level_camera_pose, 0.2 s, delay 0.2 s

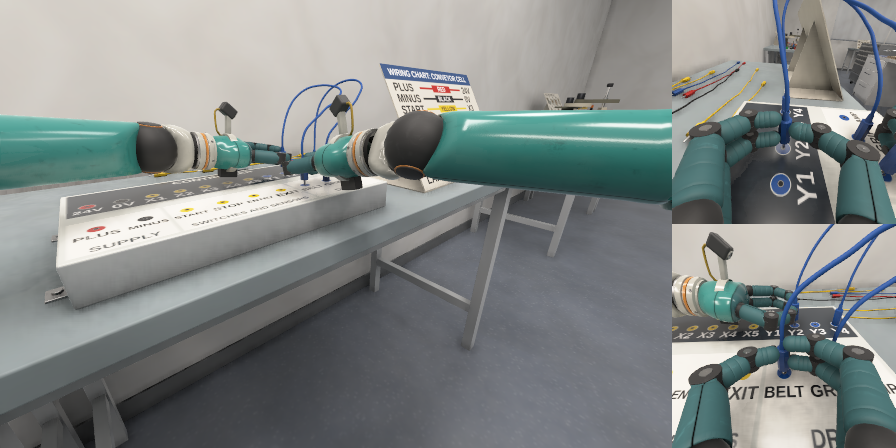R -58 100 498, -63 24 74, 76 -2 65, 5, tips 0 -13 130, 12 7 130, -12 11 132. L -107 100 590, 72 17 67, 68 -1 -73, 7, tips 0 14 130, 12 -11 131, -12 -11 131. Base. Head 0 23. Camera 984, 0 39 92, 100 0 0
R486525374437524574576498565005t500500500i500500500m500500500 L473525397572517567568499427007t500500500i500500500m500500500 B500500500 E500500

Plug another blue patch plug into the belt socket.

R486525374437524574576498565000t500519485i500487491m500482489 L473525398572517567568499427000t500481487i500514491m500517489
